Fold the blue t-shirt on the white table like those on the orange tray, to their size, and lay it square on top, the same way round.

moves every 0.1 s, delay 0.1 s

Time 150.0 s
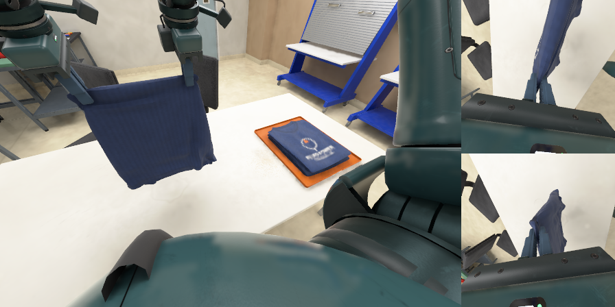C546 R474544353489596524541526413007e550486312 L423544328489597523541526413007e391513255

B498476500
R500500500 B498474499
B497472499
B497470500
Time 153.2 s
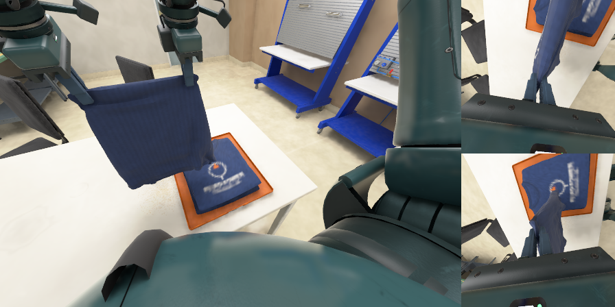C546 R474544353489596524541526413007e550486313 L423544328489597523541526413007e391513255

B497470499
B497471500
B498473500
B498474500
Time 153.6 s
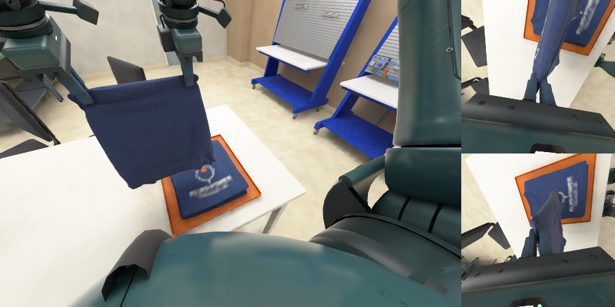C546 R474544353489596524541526413007e550486312 L423544328489597523541526413007e391513255

B498475500
B498477500
B498480500
B498481500
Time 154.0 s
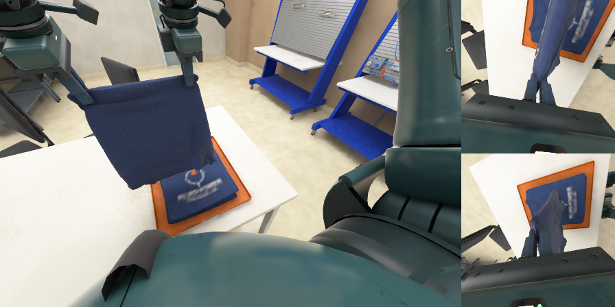C546 R474544353489596524541526413007e550486312 L423544328489597523541526413007e391513255

B498483500
B499485500
B499487500
B499489500
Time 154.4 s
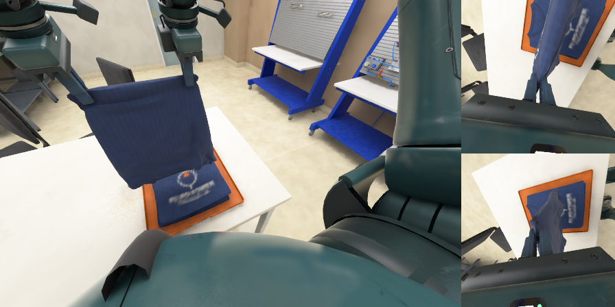C546 R474544353489596524541526413007e550486313 L423544328489597523541526413007e391513255

B499491500
B499493500
B500495500
hold
